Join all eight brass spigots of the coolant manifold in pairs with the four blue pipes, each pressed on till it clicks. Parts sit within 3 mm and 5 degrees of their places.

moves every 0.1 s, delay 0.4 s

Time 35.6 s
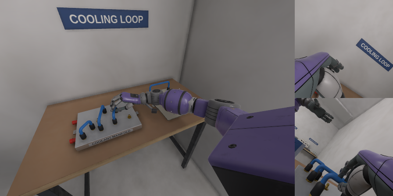C535 R461593355424564489438423488006t516540623i526561627m505561626r488560622e567568321 L424534287566525571571510431096t515512623i521394624m504394625r487393622e414592198

Rt504533483i498481492m500491496r500499500
Rt503526488i499486494m500493497
R500498500t501509497i499495498m500498499
R500499500t500499500i499501500m500501500r500500499
R500500500t500499500i500502500m500502500r500502500
Rt500500499i500503500m500502500r500503500
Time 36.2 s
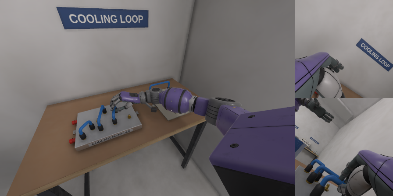C535 R460592354425565488436424488007t515537624i522558626m504559626r488558621e567566321 L424534287566525571571510431096t515512623i521394624m504394625r487393622e413591198

Rt500500499i500503500m500503500r500504500
Rt500496500i500506500m500505500r500505500
Rt500495500i500504500m500504500
Rm500502500
Rt500499501
R500501500i500499500r500501501
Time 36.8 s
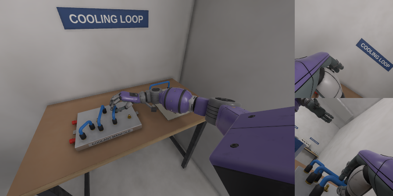C535 R460592354425565488436424488013t515533624i521561626m504561626r488560621e567566321 L424534287566525571571510431096t515512623i521394624m504394625r487393622e413591198

hold
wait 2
R505494500t500498500i500502500m500502500r500502500
R512487502t500496500i500504500m500503500r500503500
R520481509500502500500m500503500
R525480516500505500500
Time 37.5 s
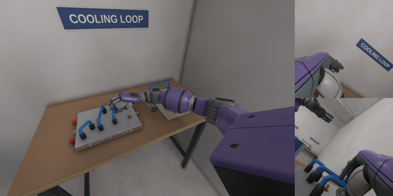C535 R460592354425565488436424488020t515530625i521564626m504564626r488565622e567567321 L424534287566525571571510431096t515512623i521394624m504394625r487393622e413591198

R529482521500510500500
R531486525500516501500
R530490526500519501500
R530492527500520500500
R528494527500520500500
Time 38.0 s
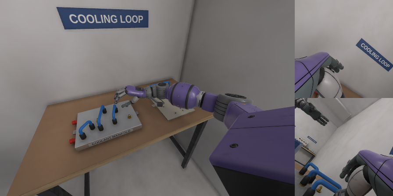C535 R469584359424565492436424492027t515526625i521568626m504568626r488568622e573562320 L424534287566525571571510431096t515512623i521394624m504394625r487393622e414591198

R529496528500520500500
R529498528500520501500
R528499527500519501500
R529500527500520500500
R528500527501520500500
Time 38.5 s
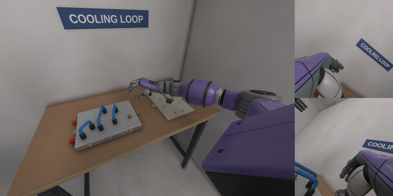C535 R485580374426564518437424514027t515526625i521568626m504568626r488568622e586555315 L424534287566525571571510431096t515512623i521394624m504394625r487393622e414591198

R528500527501520500500
R528501528500520501500
R528501528500520501500
R528502528500520500500
R528502528500520500500
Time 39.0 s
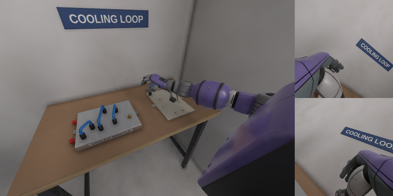C535 R500579389436564542446423534027t515526625i521568626m504568626r488568622e594554309 L424534287566525571571510431096t515512623i521394624m504394625r487393622e413591198

R528502528500520500500
R526504528501519500500
R524505528501517501500
R518509524500511500500
R512511519500506500500
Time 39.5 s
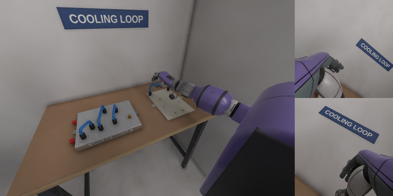C535 R515580404454564562462423551027t515526625i521568626m504568626r488568622e593566304 L424534287566525571571510431096t515512623i521394624m504394625r487393622e413591198

R505511514
R499509508
R498505503
hold
hold
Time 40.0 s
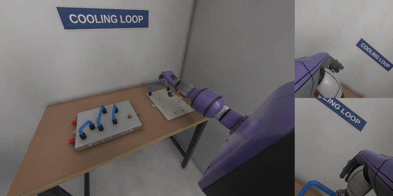C535 R526584416468563570474423558027t515526625i521568626m504568626r488568622e586575304 L424534287566525571571510431096t515512623i521394624m504394625r487393622e413591198

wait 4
R500499501
hold
hold
hold
R499505503
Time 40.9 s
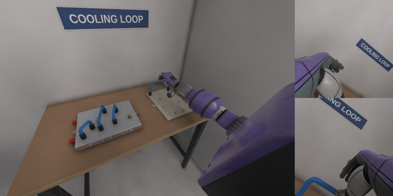C535 R526586418468563571474422557027t515526625i521568626m504568626r488568622e583576305 L424534287566525571571510431096t515512623i521394624m504394625r487393622e413591198

R497509506
R495513509
R494513510
R495511509
R496509507t500505500i500496500m500497500r500496500
R498506505t500507500i500493500m500494500r500494500
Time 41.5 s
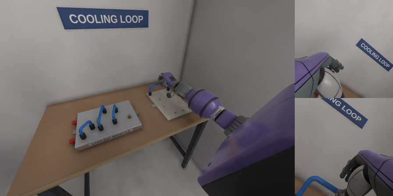C535 R525587419468563571474422558027t515526625i521568626m504568626r488568622e582577306 L424534287566525571571510431096t515512623i521394624m504394625r487393622e413591198

Rt500507500
R500501501t500506500i500493500m500494500r500494499
Rt500506500i500493500m500494500r500494500
Rt500506500i500495500m500494500r500494500
Rt500502499i499496499m500499499r500494500
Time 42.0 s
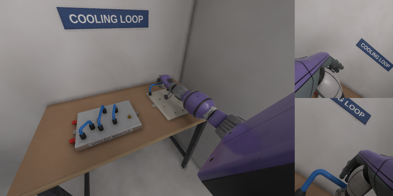C535 R523593423468563571474422558021t515529625i521565626m504565626r488565622e576578309 L424534287566525571571510431096t515512623i521394624m504394625r487393622e413591198

Rt501509496i499494497m500498498r500498499
Rt502516494i499490496m500496497r500497499
Rt502521492i499488495m500495497r500496498
Rt502519493r500497499
R500500500m501495498r500496498
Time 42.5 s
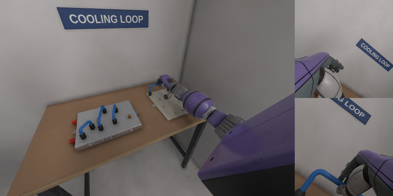C535 R523592424468563571474422557010t515534625i522559627m504559626r488558622e576578309 L424534287566525571571510431096t515512623i521394624m504394625r487393622e414591198

R500495500
R500487500
R498477498
R495469494500501500500
R487465486t501519493m500496499r501499500e510492499
R480461478501502500500e509495497
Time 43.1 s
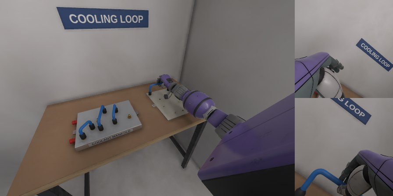C535 R523592423468563571474423558008t515535624i521558625m504558625r487557621e576578309 L424534287566525571571510431096t515512623i521394624m504394625r487393622e414591198

R474464471501503499500e504502496
R470468467500503499500
R466476464500503500500
R465482462500503500500
R463488459500503499500
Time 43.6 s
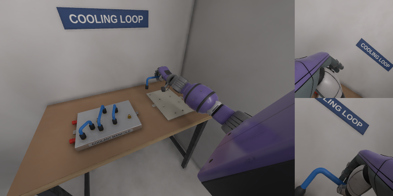C535 R517575417470563572475422558008t515535624i521558626m504558625r488557622e581574309 L424534287566525571571510431096t515512623i521394624m504394625r487393622e413591198

R462491459500503499500
R462495460500503499500e471519498
R461497458500503499500e468519498
R462499459501503499500e465518496
R462500459500503500500e461519495
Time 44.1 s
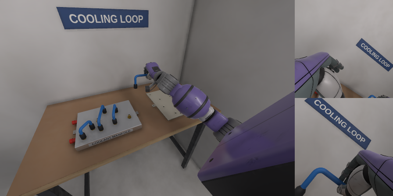C535 R499564397475563573478423559008t515535624i521558626m504558625r488556622e575581307 L424534287566525571571510431096t515512623i521394624m504394625r487393622e413591198

R462500459500503500500e458517493
R462501459500503499500t500519493r500497499e456515492
R461500458500504499500e454512489
R462501459500504499500e455510487
R463503460500503499500e456509485
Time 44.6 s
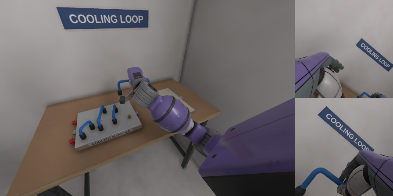C535 R479563376480563575481422560008t515535624i521558626m504558625r488556622e557591306 L424534287566525571571510431096t515512623i521394624m504394625r487393622e413591198

R466509463500502499500e463509483
R476519474500502499500e480509483
R486529486e497509484
R495532495500501500500e508509488
R499526499
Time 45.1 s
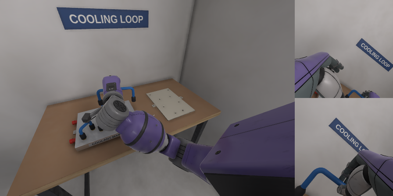C535 R460564355486563576483423561008t515535624i521558626m504558625r488556621e534597300 L424534287566525571571510431096t515512623i521394624m504394625r487393622e414591198

R500519500
R500513501
R500507500
hold
hold
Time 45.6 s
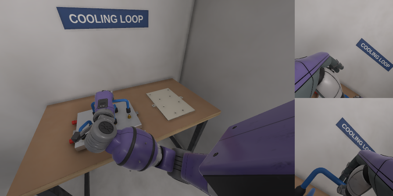C535 R455577349487563577484422561008t515535624i521558626m504558625r488556621e531602293 L424534287566525571571510431096t515512623i521394624m504394625r487393622e413591198

hold
R500501501500501499500
R500503501500502498500
hold
hold
hold
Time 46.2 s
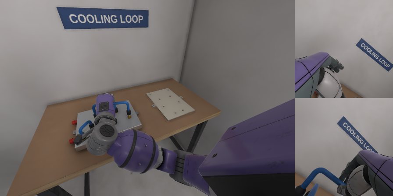C535 R455580349487563577484422561008t515535624i521558626m504558625r488556621e533603291 L424534287566525571571510431096t515512623i521394624m504394625r487393622e413591198

R499501500
R499502500
R499504500t499519493i500489496m500497498
R500505500
R500507500
R500509500
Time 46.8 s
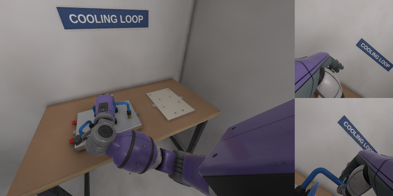C535 R455581350490563577484423561008t515535624i521558626m504558625r488556621e532603291 L424534287566525571571510431096t515512623i521394624m504394625r487393622e413591198

R500509500499500500500
R500507500
hold
hold
hold
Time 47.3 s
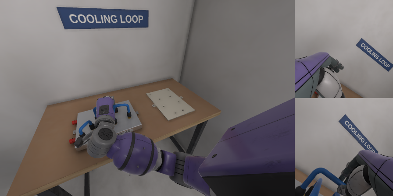C535 R454584350490563577484423561008t515535624i521558626m504558625r488556622e533603290 L424534287566525571571510431096t515512623i521394624m504394625r487393622e413591198

R500503499t501527489i499484494m500494498r501495498
R500505499t502532485i499480492m500492497r501494497
R500509498t502533484i498479491m500491496
R500513498m501490496
R500517497i497477490
R501519497t505531484m501488495r500495498
R501518498
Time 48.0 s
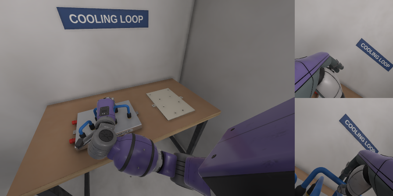C535 R455586350490563577484423561007t515537624i523559626m504559625r488557622e533604290 L424534287566525571571510431096t515512623i521394624m504394625r487393622e413591198

R500516499
R500509501i502472489r501493498e502499502
R500501502
R500497503497500500500
R500494503
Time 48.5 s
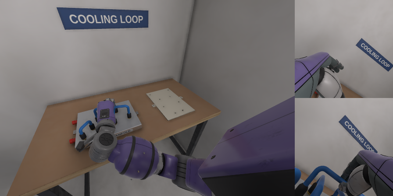C535 R454587349489561578484421559006t514542622i518564627m503564627r487562622e534604289 L424534287566525571571510431096t515512623i521394624m504394625r487393622e413592199

R501495502i504477491m502489496r501496499
hold
hold
hold
R498499501t501526488i496484494m500494497
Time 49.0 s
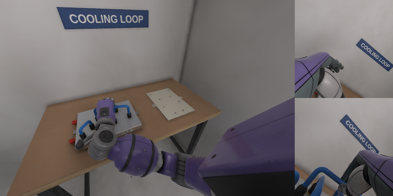C535 R454586349489563577483423562006t514538624i516560626m503560626r487558621e534604290 L424534287566525571571510431096t515512623i521394624m504394625r487393622e414591198

Rt500509497i498495498m500498499r500499500
Rt500499500i500501500m500501500r500501500
Ri501502500m500502500r500502500
R499500500t500499500i501502500m500502500r500503500
Rt500499499i501503500m500503500r500503500
Rt500496500i500506500m500505500r500506500
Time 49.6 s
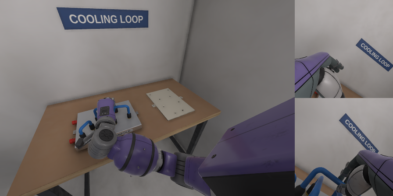C535 R455586350490564576484423562008t517536624i523559626m505559626r488556621e533604290 L424534287566525571571510431096t515512623i521394624m504394625r487393622e413591198

Rt500495500i498504500
Rt499496500i497502499r500504500
Rt499499500i498499499m499500500
R500495496t499497500i499503500m500503500r500505501
R501488490i499503500
R501478487
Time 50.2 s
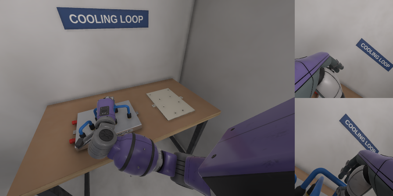C535 R455586350489564576484423562019t516531624i524565626m505564626r488562621e533604290 L424534287566525571571510431096t515512623i521394624m504394625r487393622e414591198

R502469488t500499500r500501500e488496505
R503458494500496500500t500494500i500505500m500505500r500505500e489491513
R505452501500492500500t500489500i500511500m500511500r500511500e494487520
R513457515500487500500t500484500i500516500m500515500r500515500e513485527
R523466529500483500500t500482500i500517500m500517500r500517500
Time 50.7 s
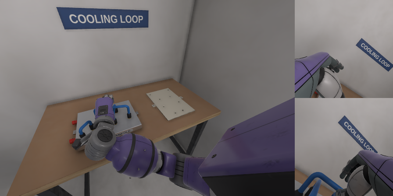C535 R455581346489564576484423562026t515527624i521567626m504567626r488568622e532604289 L424534287566525571571510431096t515512623i521394624m504394625r487393622e414591198

R528480535500482500500t500482500i500518500m500518500r500518500
R528488535500483500500t500482500i500518500m500518500r500517499
R524494530500486500500t500482498i500517498m500518499r500514499
R520496525500489501500i500511498r500511500
R514497519500493501500r500508500
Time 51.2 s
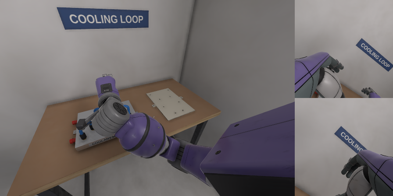C535 R460560351477564573473423558057t515511625i521583626m504583626r488583622e535597301 L424534287566525571571510431096t515512623i521394624m504394625r487393622e414592198

R510498513r500504500
R505499507500499500500
R502500503
hold
R500500500
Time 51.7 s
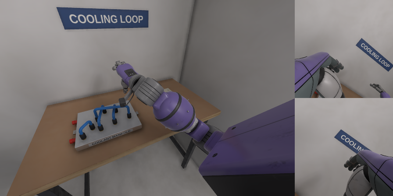C535 R471556365460563566461423550096t515489623i521606624m504606625r488606622e559589308 L424534287566525571571510431096t515512623i521394624m504394625r487393622e413592198

hold
hold
hold
hold
hold
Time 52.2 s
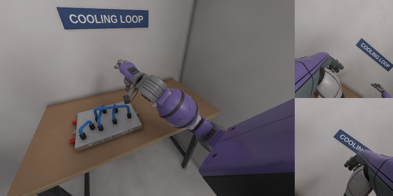C535 R472555367459563566460423550096t515488623i521606624m504606625r488607622e561587308 L424534287566525571571510431096t515512623i521394624m504394625r487393622e414591198

hold
hold
hold
hold
hold
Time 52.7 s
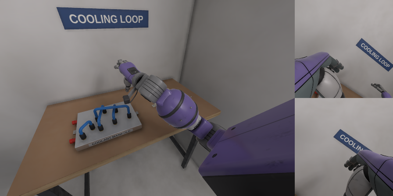C535 R472555367460563566461423550096t515488623i521606624m504606625r488607622e561587308 L424534287566525571571510431096t515512623i521394624m504394625r487393622e414591198

done
